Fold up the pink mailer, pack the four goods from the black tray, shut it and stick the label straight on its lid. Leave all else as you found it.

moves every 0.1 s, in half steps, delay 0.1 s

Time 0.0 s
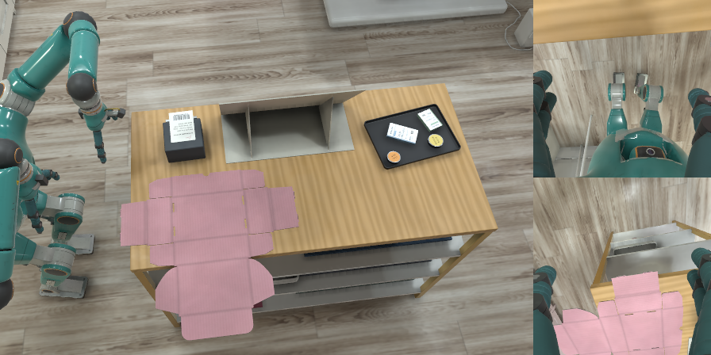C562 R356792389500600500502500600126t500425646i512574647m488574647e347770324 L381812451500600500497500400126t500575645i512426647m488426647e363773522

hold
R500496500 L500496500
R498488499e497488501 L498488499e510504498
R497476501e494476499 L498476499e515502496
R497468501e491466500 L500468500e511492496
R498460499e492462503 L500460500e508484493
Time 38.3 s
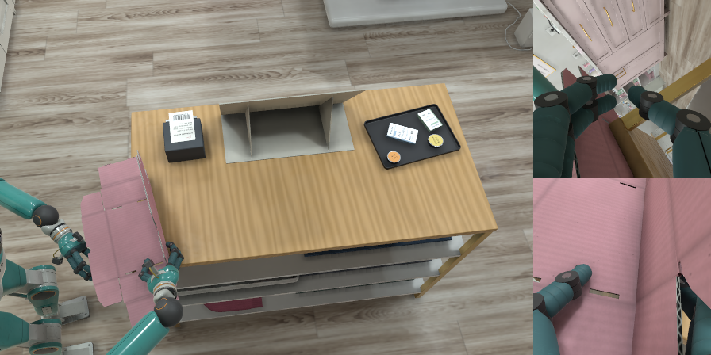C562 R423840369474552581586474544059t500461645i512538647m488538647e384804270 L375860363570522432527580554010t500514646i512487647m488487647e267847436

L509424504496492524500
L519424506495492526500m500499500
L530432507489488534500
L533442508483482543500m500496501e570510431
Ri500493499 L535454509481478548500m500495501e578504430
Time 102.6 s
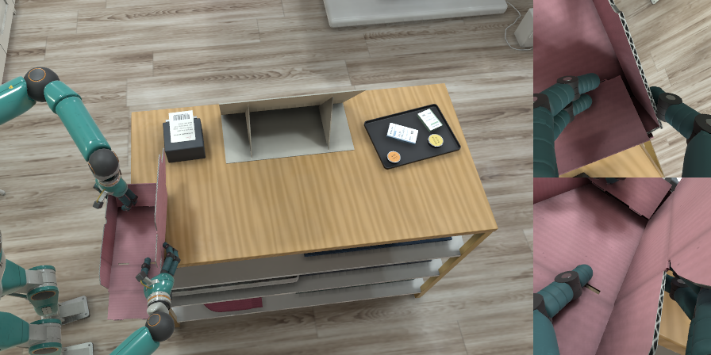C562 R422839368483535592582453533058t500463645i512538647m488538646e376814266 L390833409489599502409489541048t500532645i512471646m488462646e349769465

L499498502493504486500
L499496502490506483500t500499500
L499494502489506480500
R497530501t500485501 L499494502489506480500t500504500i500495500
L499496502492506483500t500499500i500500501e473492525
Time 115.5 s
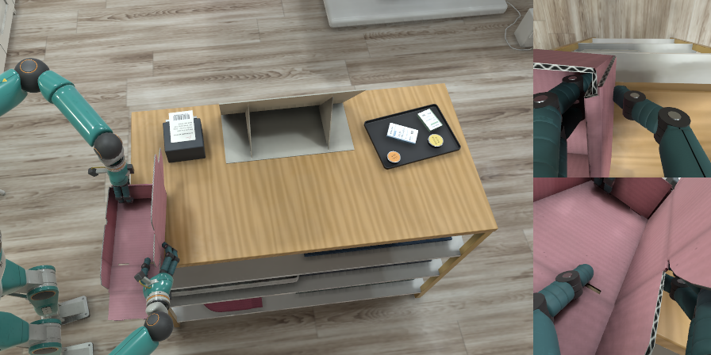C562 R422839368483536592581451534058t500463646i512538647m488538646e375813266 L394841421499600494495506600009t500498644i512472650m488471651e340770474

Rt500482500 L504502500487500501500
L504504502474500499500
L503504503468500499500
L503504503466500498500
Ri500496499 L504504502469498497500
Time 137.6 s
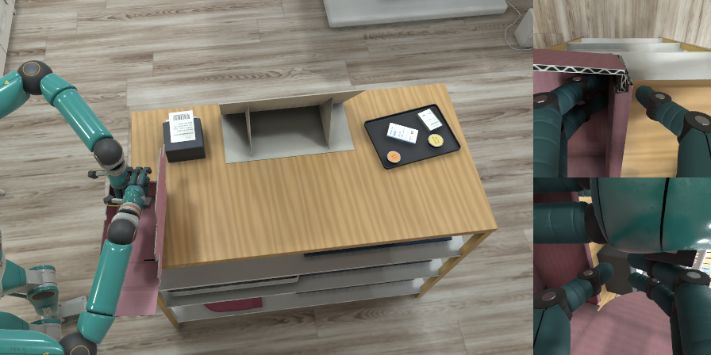C562 R411820423508540591501408540016t500480647i512513646m488513646e386810299 L394840421498600501494499600026t500522646i512479647m488479647e343770472

R502510501t500474501 L501502503496500500500
R502516501t500481501
Rt500487501
Rt500491501
Rt500494500 Lm500501499
R500518500t500497500
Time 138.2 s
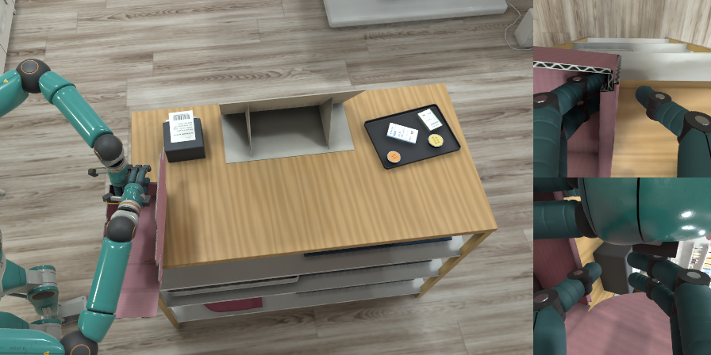C562 R411818423507540591502409540025t500471649i512513646m488513646e387809299 L394840421499600498494502600026t500522646i512479647m488478647e341770473

Rt500499500
Rt500500501
Rt500501500 Lm500502500
Rt500502500
Rt500502499 Lm500501500
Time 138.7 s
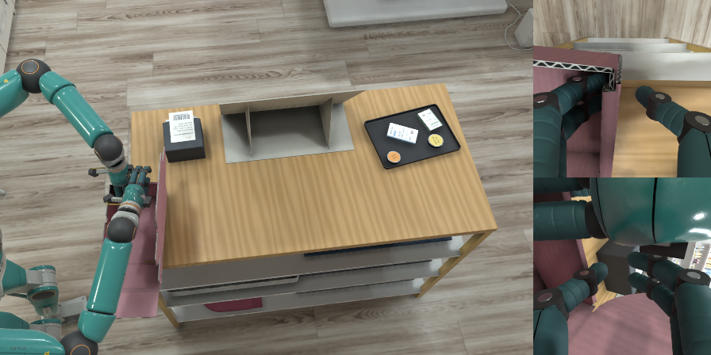C562 R412820423507541591502409541018t500478648i512513646m488513646e387809299 L394840421499600498494502600026t500522646i512479647m488479646e341770473

Rt500503499
Rt500503499
Ri500502500m500502500
R500494496
R500480491t500502499 L500504496
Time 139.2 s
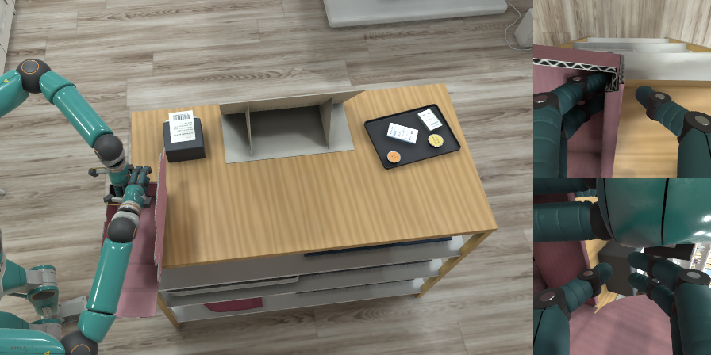C562 R411820423507541591502409541014t500482646i512513646m488513646e386809299 L394840421499600498494502600026t500522646i512479647m488479646e341770473

R501474478 L501502494
R502476466 L501502492
R501484468 L501500494
hold
hold
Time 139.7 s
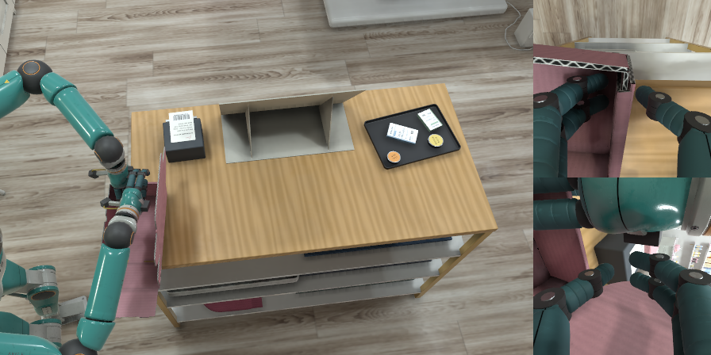C562 R412814417507541591502409541014t500484645i512515646m488515646e387807293 L395840420498600498494502600026t500522646i512479647m488479646e342770473

hold
hold
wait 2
R500504500
hold
hold
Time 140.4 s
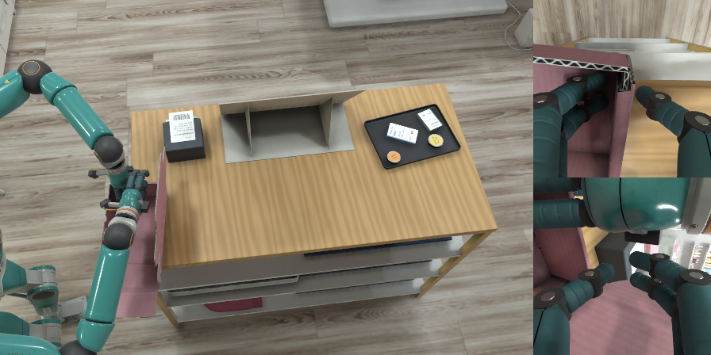C562 R412814416507541591502409541014t500484645i512515646m488515646e387807293 L395840420498600498494502600026t500522646i512479647m488479646e342770473

hold
R501492463e503490464 L500482500e502484501
R502486426t500504498i500497499m500497499 L500462500e499472502
R503494396497500501500t500502500i500498500m500498500 L501444498500502500500
R500510382493498501500t500504499i500497499m500497499 L504438495
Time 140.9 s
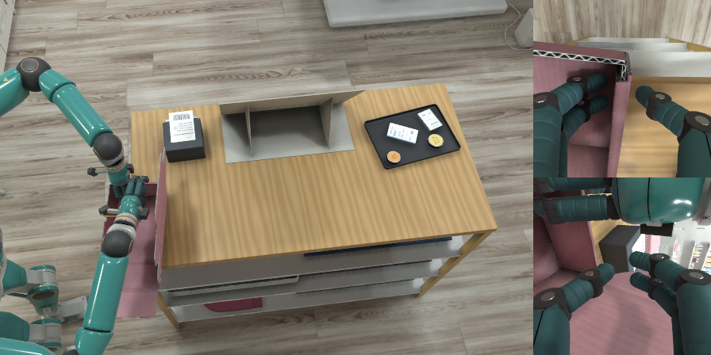C562 R412813409508541591502409541013t500484645i512515646m488515646e387806285 L395836420499600498494502600026t500522646i512479647m488479646e342767473

R501522376492498503500t500507497i500495498m500495498 L517444481
R502526374492498503500t500499501i500501501m500501501 L532456462
R503530372490498502500t500501500i500499500m500499500 L551478435500502500500
R503528370490498502500t500503499i500497499m500497499 L558502423
R507528372491498505500t500498501i500501501m500501501 L540546441500502500500
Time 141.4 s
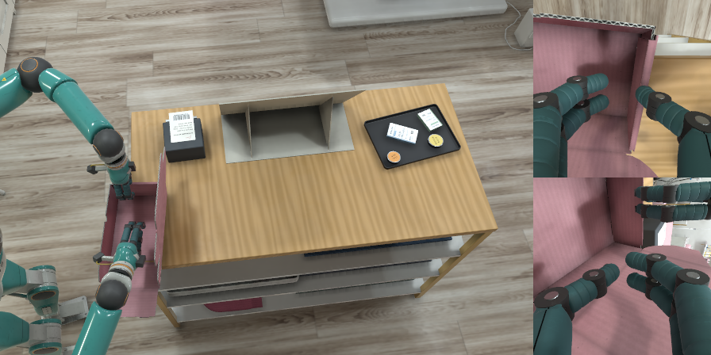C562 R412818375506548588503412548007t500488644i512512646m488512646e378801256 L401823412498600497495503600026t500522646i512479647m488479646e348762466

R513530377491496505500m500502501 L514580469500502500500e522538470
R539534388489496504500 L500588489500502500500t500501500e508538488
R569538410488498503500 L496586498t500507502
R589546463488498503500 L497580507t500513505
R587552517488498503500 L500544500t500504501
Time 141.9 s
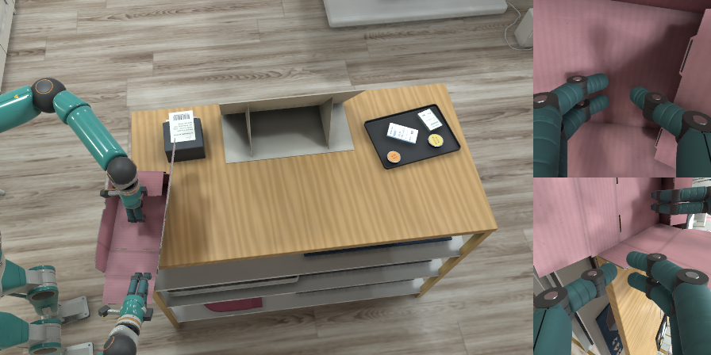C562 R420827343503556583505417555009t500486645i512512647m488513646e366797241 L406839402498600498497502600023t500519645i512479647m488479646e355771456

R548556544488498501500 L497526501t500501501
R510554546490500502500 Lt500501501m500499501
R498536530
R501512513 Lt500498500i500503500m500502500
Lt500496499i500504499m500503499
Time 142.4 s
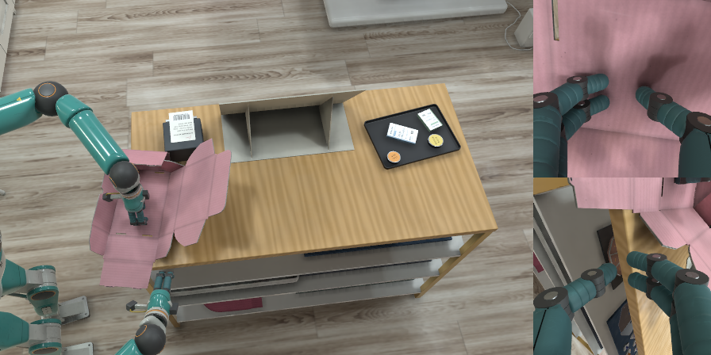C562 R430840350500562579506422562009t500486645i512513647m488513647e375803254 L407842402499600498497502600025t500522645i512479646m488480646e355773456

hold
Lt500495499i500504499
Lt500494499i500505499m500504499
Lt500493499i500505499
R506498501 Lm500504500
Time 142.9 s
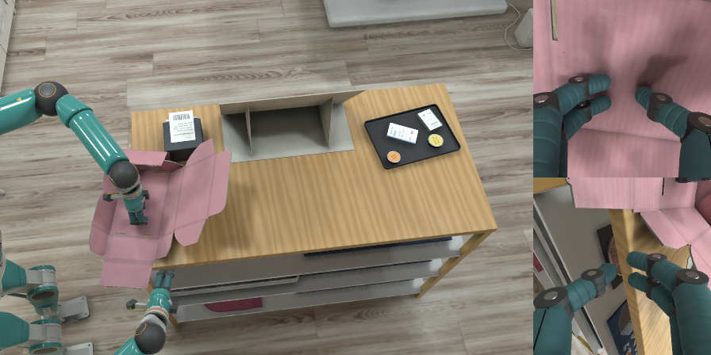C562 R430840351501562578506422562009t500486645i512513647m488513647e375803254 L407842402499600498496502600022t500521644i512482645m488482645e355773456

hold
Lt500496500i500501500
Lt500497500i500499500m500500501
Lt500498501i500498501m500499501
R504498495502508514500t500491500i500509500m500508500 L496520498t500499501i500497501m500498501
R508490486505524537500t500483500i500517500m500517500 L496516498t500500501i500497501
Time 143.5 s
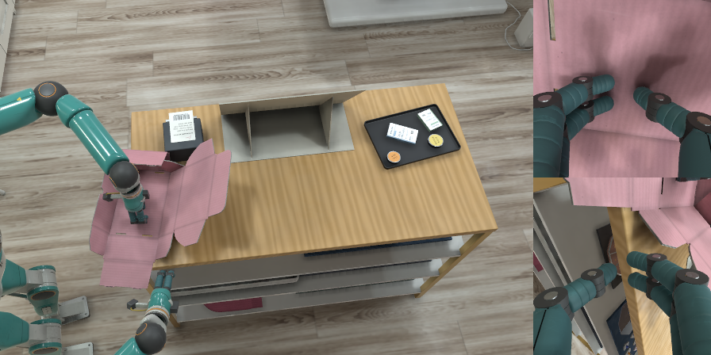C562 R431839351500562579507422562010t500486645i512513647m488513647e375803255 L407842403499600499496501600018t500520643i512485645m488484645e355773456

R513486480506536555500t500476500i500524500m500522500e503484493 L500514496m500497501
R512482477505538562500m500519500 L501514492t500501501i500497501
R512482477505538562500 L504514486497500501500
R512484477506540560500 L508514482497498501500t500499501
R512486479506540560500 L510514478497496501500t500498501i500499501m500499501
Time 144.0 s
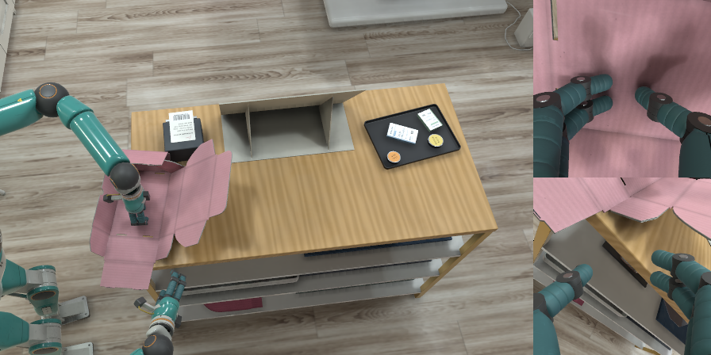C562 R433835345496556583563437546058t500462645i512537647m488536647e376800253 L407842401499600499496501600022t500522644i512483645m488483645e356773455

R511486481508538561500 L511514474497496501500t500496500i500501500
R515484487508538561500 L512514473497496501500t500495499
R514484498508538561500 L513514471i500501500
R515484505505540562500e505484498 L513514471497496501500t500496499
R514484508505540562500e506482496 L514514473497496501500t500497500i500498500m500498501
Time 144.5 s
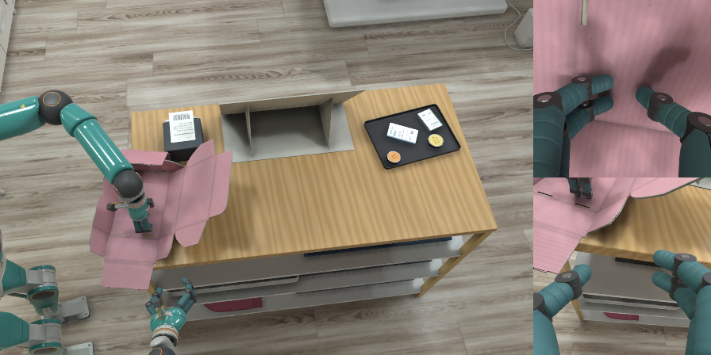C562 R436830342497548588598483512059t500461645i512537647m488538647e375798251 L410842395499600499492501600020t500522644i512484645m488485645e359773449

R516482509506538560500e505484498 L513514475497496501500t500498501m500497501
R514486508508538561500e503486497 L510512478t500499501i500496501m500496501
R516484507508540561500 L508514482496498500500
R516484509506540560500 L507514485t500498500
R514484508505538562500 L503514488
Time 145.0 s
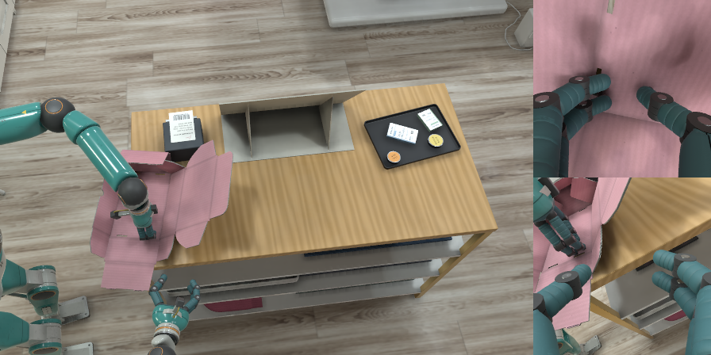C562 R440825345504542591589540478059t500461645i512537647m488538647e376793250 L413842390499600499488501599024t500523645i512481646m488482646e361774444

R514484508507538562500 L501514492497500501500t500496499i500501500
R516482509508540561500 Lt500494499i500502500m500501500
R516482509506540560500 Lt500493499m500502500
R512486508506530546500 Lt500493499i500502500
R505496502503514523500
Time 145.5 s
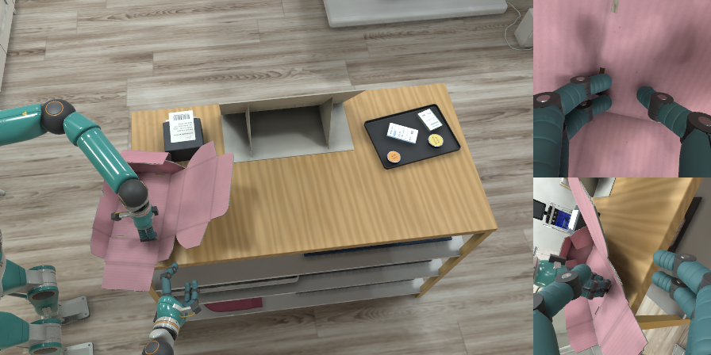C562 R444819347513541590542580458059t500461645i512537647m488538647e378787249 L414842389499600499488501599023t500523645i512482646m488483646e362774442

Lt500496499i500500499m500499500
Lt500497500i500499500
Lt500498500i500498500m500498500
Lm500498501
Lt500499501
R500504500
hold
Lt500499500
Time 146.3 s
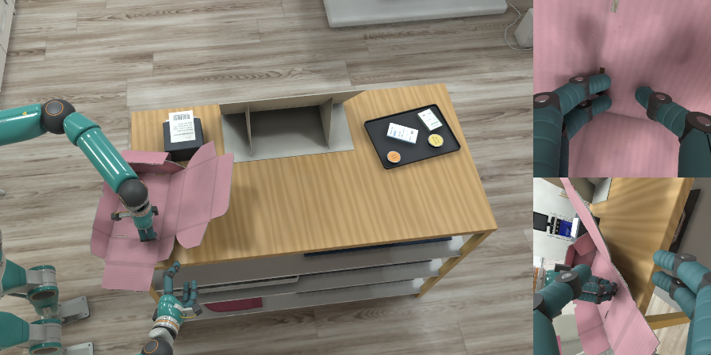C562 R444820347513541590536583457059t500461645i512537647m488538647e378786249 L414842389499600499488501599023t500521645i512481646m488482646e362774442

hold
Li500499501m500498501
R499502502 L498510499t500500501
R491502516500504500500 L498494504497504501500t500499500
R480504530500506500500e502486496 L497476512497506501500i500499500
R471504544500508500500 L493470534498508499500
R466506553500508500500 L485480559500508500500t500501500i500499500m500498500e477482551
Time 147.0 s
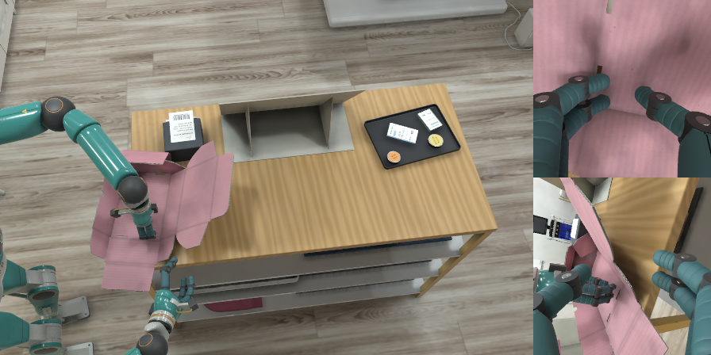C562 R441820352516541590534583456059t500461645i512537647m488538647e378785248 L414839391499600498491502600023t500521645i512480646m488481647e362773444

R469512565500508500500 L477494580499510502500t500501501e467486564
R476516577500508500500 L475500590499512502500e460492570
R488522586 L476504592499512502500e455496567
R499526591 L476508588500510500500e456498559
R505526588 L485522563500508500500e467506540
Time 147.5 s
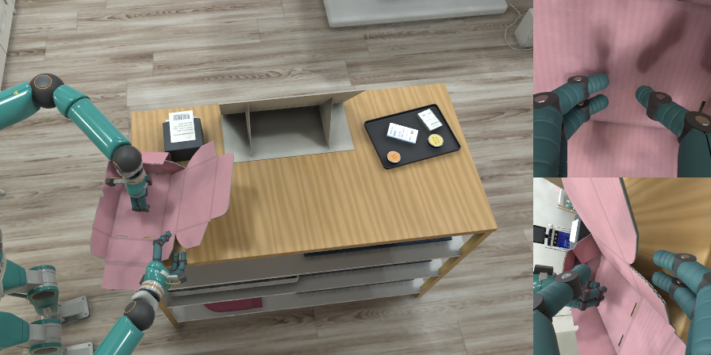C562 R436824372521541589532583454059t500461645i512537647m488538647e384781256 L408837414498600498501502600026t500522646i512480646m488479647e353770461

R503524576 L490540537499508502500e483518519
R504516559 L498540514e496518505
R502508545499498497500 L500532504
R489502526499490482500 L500534500t500502501
R475490511499482467500 Lt500503501
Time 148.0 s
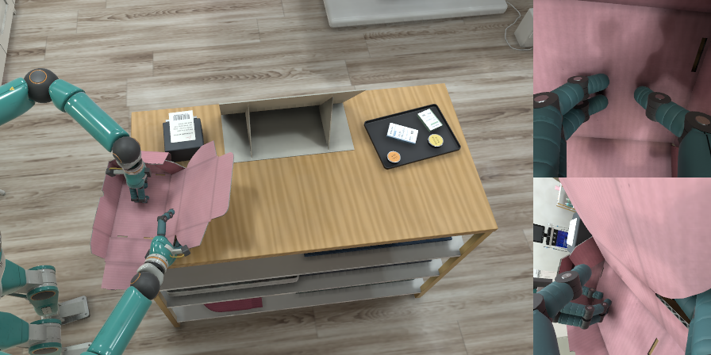C562 R436828389521541589535582455059t500461645i512537647m488538647e392782273 L406842421499600498505502600024t500520644i512480646m488479646e348771466

R462490503497472453500
R453494501493466442500 Lt500503502i500499501
R452504500492462435500 L499532502i500498501
R453512501492460431500 Lm500500502
R458524501491458428500 Lt500503503
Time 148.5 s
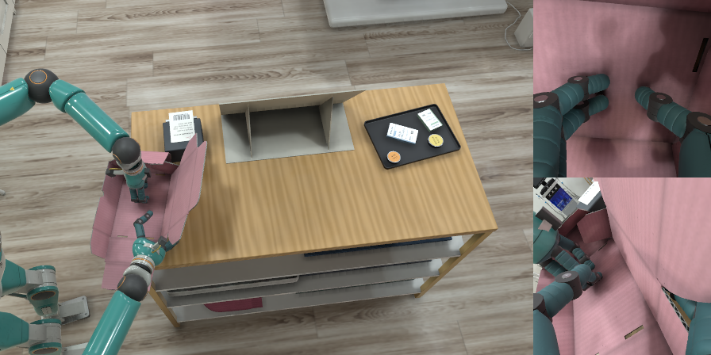C562 R423827389514537592581549468060t500461645i512538647m488539647e389788268 L406842420499600498505502600024t500521644i512480646m488479646e348772466

R465532500488458429500
R478538499484462434500 Li500497501m500499502
R488540497479466440500e503498508 Lt500504503i500497501
R495546496476472450500i500497499
R497546497479480464500i500495499
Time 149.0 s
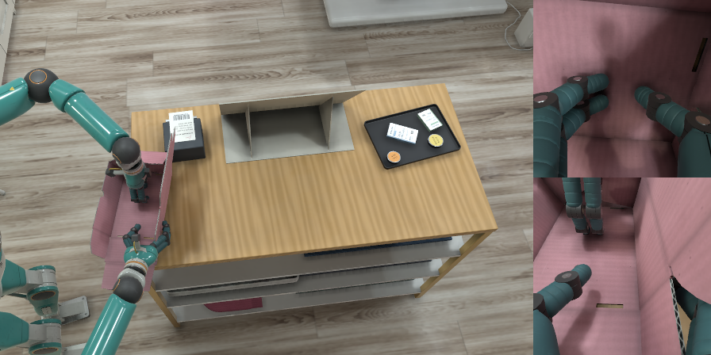C562 R416836388507544589599488499062t500461645i512541647m488538647e385797267 L406842420500600498505502600025t500521645i512479647m488479646e348771466

R496532498486488483500 Lt500505503i500498501
Ri500493500
Rt500501500i500497500m500499500
Rt500504500i500496500m500496500 Lt500506503
R502508501t500506500i500495500 Lt500510502i500495500m500496501
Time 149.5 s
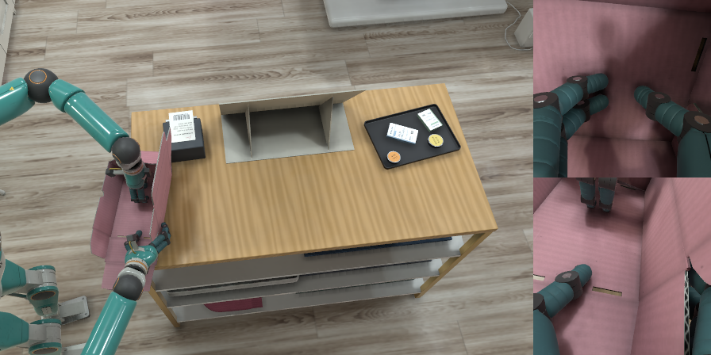C562 R415841387506550586597476507061t500462645i512542646m488538647e387795268 L406842420500600498505502600025t500521645i512479647m488479647e348771466

R502512501i500495500 Lt500520502i500485500m500485501
R501518503t500502500i500496500m500499500 L500532500t500532501i500475500m500476501
R502524501t500499500i500497500m500501500 L499514488t500544498i500467499m500460499
R504528502t500498500 L498492479497496503500t500547497i500464497m500459498
R504530502t500497500i500497500 L499460482489486504500t500538494i500482498m500467496
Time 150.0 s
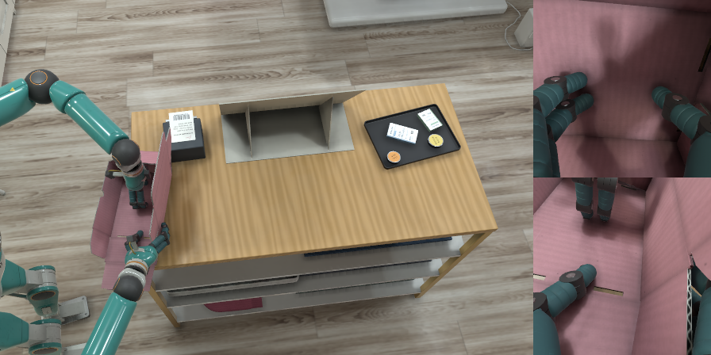C562 R415841387506549587597476507056t500466645i512543646m488536647e386796268 L406842418499600498505502600077t500549646i512453647m488457647e348771466

R502528501496502498500i500498500m500501500 L500424489480474504500t500503499i500499500m500490498
Rt500497501m500502500 L497406501473462507500t500486503i500509502m500508501
L492404512467452509500t500479503m500514502
L482430529463446510500t500483502m500512502e443480553
L471462544460444511500t500489501
